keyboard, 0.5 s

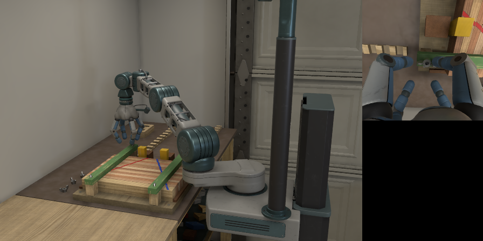R -245 558 1682, 0 100 0, -87 0 -50, 62, tips 0 -40 158, 41 0 157, 0 40 157, -40 0 157. Base. Camera 679, 0 27 96, 100 1 0

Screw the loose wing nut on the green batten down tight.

> a8 f1 w35 q6 x1 index -2 0 1 B 0 0 0.1
